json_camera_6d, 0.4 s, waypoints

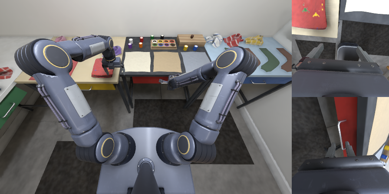R 200 -120 848, 4 -12 99, 8 -99 -13, 32. L -219 -175 710, 0 51 86, 100 0 0, 110. Base. Head 0 60. Camera 1427, 0 -51 -86
{"right": {"position": [0.200, -0.120, 0.848], "rotation": [-0.996, -0.080, 0.032, 0.076, -0.989, -0.127], "gripper": 0.032}, "left": {"position": [-0.219, -0.175, 0.710], "rotation": [0.001, -0.863, 0.506, 1.000, 0.001, -0.001], "gripper": 0.110}, "base": [0.000, 0.000, 0.000], "head": [0.001, 1.048]}

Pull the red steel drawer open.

{"right": {"position": [0.201, -0.124, 0.861], "rotation": [-1.000, -0.004, 0.003, 0.003, -0.986, -0.166], "gripper": 0.032}, "left": {"position": [-0.218, -0.175, 0.710], "rotation": [0.001, -0.862, 0.506, 1.000, 0.001, -0.001], "gripper": 0.110}, "base": [0.000, 0.000, 0.000], "head": [0.001, 1.048]}
